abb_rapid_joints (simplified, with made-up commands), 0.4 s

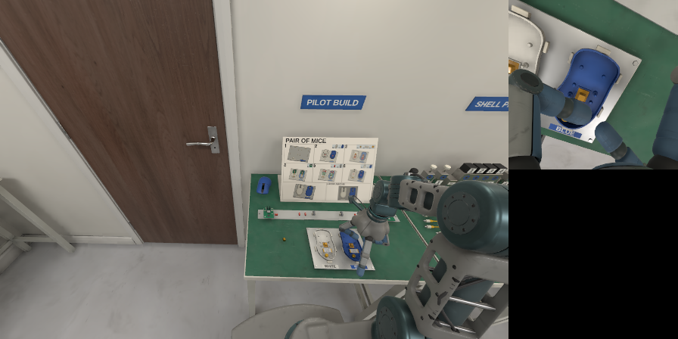R joints 93 -70 11 125 0 43 98, 337 -286 44, 1 0 -100, -51 -86 0, 13, tips 0 -16 127, 124 0 138, 0 16 127, -124 0 138. Torso joints 525. Base. Camera 24 150 707, 76 -11 -64, -15 -99 0
MoveAbsJ [92.9,-70.1,10.9,125.4,-0.1,43.3,98.2], v10, fine, tool0;
g_MoveTo 12.7;
Set_thumb [0.0,-15.7,127.3];
Set_index [123.8,0.0,138.0];
Set_middle [0.0,15.9,127.4];
Set_ring [-123.8,0.0,137.9];
Set_torso [525.3];
Set_base [0.0,0.0,0.0];

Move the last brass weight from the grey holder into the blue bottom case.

MoveAbsJ [89.0,-61.1,24.6,104.8,0.0,50.4,49.0], v300, fine, tool0;
g_MoveTo 13.0;
Set_thumb [0.0,-15.8,127.3];
Set_index [123.5,0.0,138.4];
Set_middle [0.0,16.8,127.7];
Set_base [0.1,0.0,0.0];
